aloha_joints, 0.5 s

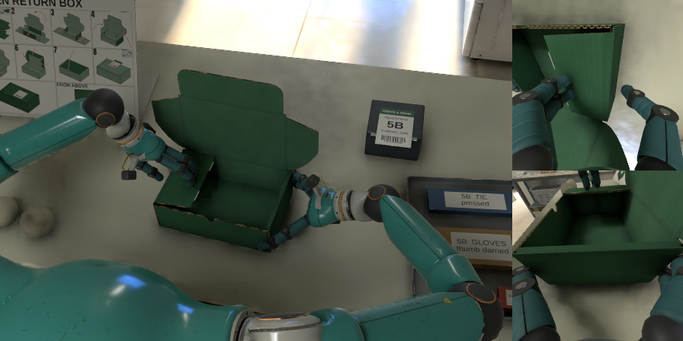R joints 62 64 -49 90 139 -48 4, 518 -108 38, 4 92 -39, 100 -5 0, 126, tips 0 -91 135, 12 97 132, -12 88 137. L joints 75 56 -38 110 75 -83 -35, 525 108 86, 17 -36 -92, 14 93 -34, 71, tips 0 44 146, 12 -46 146, -12 -42 147. Torso joints 381. Base. Camera -245 -333 1061, 63 21 -75, 25 -97 -6
[1.307, 0.971, -0.659, 1.913, 1.316, -1.456, -0.616, 0.56, 0.000, 0.044, 0.146, 0.012, -0.046, 0.146, -0.012, -0.042, 0.147, 1.077, 1.112, -0.855, 1.576, 2.423, -0.844, 0.062, 1.00, 0.000, -0.091, 0.135, 0.012, 0.097, 0.132, -0.012, 0.088, 0.137, 0.381, 0.000, 0.000, 0.000]

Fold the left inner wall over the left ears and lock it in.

[1.359, 0.924, -0.737, 1.921, 1.230, -1.527, -0.525, 0.48, 0.000, 0.037, 0.146, 0.012, -0.040, 0.147, -0.012, -0.036, 0.147, 1.078, 1.111, -0.856, 1.576, 2.422, -0.842, 0.064, 1.00, 0.000, -0.082, 0.140, 0.012, 0.098, 0.131, -0.012, 0.075, 0.143, 0.381, 0.000, 0.000, 0.000]
